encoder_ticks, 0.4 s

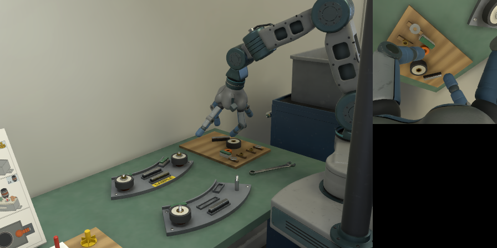R joints 55 -84 12 112 9 41 14, 538 27 124, 28 2 -96, 95 15 28, 54, tips 0 -36 157, 124 0 138, 0 36 157, -124 0 138. Torso joints 564. Camera -448 787 582, 80 -49 -34, -53 -85 -4
2670,1095,2186,3320,2154,2513,2202,54,0,-36,157,124,0,138,0,36,157,-124,0,138,564

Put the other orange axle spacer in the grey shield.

2641,1259,2365,3126,2056,2692,2235,53,0,-36,157,124,0,139,0,36,157,-123,0,138,564
